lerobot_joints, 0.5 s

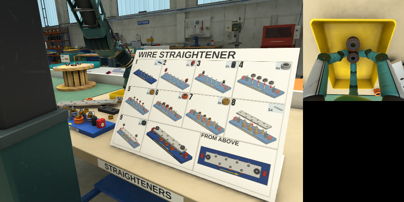R joints -21 38 48 -37 -68 -110, 595 129 23, 0 0 -100, -77 64 0, 34, tips 0 -25 153, 21 12 152, -23 13 153. Torso joints 786. Base. Camera -302 -371 295, 87 40 -28, 40 -92 -5
{"j1.pos": -20.7, "j2.pos": 37.6, "j3.pos": 47.7, "j4.pos": -37.0, "j5.pos": -68.0, "j6.pos": -110.3, "grip.pos": 23, "thumb_x.pos": 0.0, "thumb_y.pos": -24.9, "thumb_z.pos": 152.8, "index_x.pos": 20.7, "index_y.pos": 11.9, "index_z.pos": 151.8, "middle_x.pos": -23.0, "middle_y.pos": 13.3, "middle_z.pos": 152.9, "t1.pos": 785.5, "forward.pos": 0.0, "left.pos": 0.0, "turn_left.pos": 0.0}

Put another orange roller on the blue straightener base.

{"j1.pos": -19.7, "j2.pos": 33.1, "j3.pos": 70.9, "j4.pos": -33.9, "j5.pos": -82.7, "j6.pos": -122.3, "grip.pos": 32, "thumb_x.pos": 0.0, "thumb_y.pos": -32.3, "thumb_z.pos": 152.8, "index_x.pos": 26.7, "index_y.pos": 15.9, "index_z.pos": 151.8, "middle_x.pos": -27.6, "middle_y.pos": 15.6, "middle_z.pos": 152.9, "t1.pos": 785.5, "forward.pos": 0.0, "left.pos": 0.0, "turn_left.pos": 0.0}
